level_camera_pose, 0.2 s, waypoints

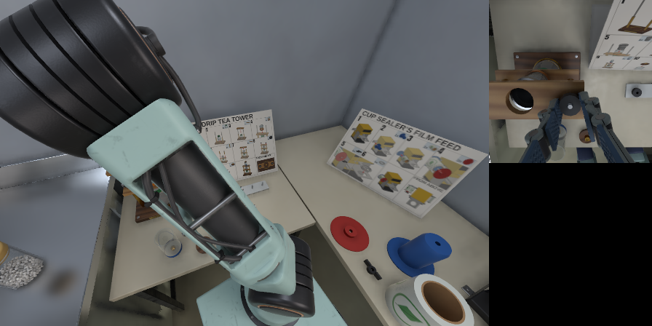R -280 387 440, 0 100 -1, 82 1 57, 28. Base. Camera 669, 0 71 70, 100 0 0
R430597360500600499582501557028 B500500500

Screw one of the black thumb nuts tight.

R430597360500600499580501560041
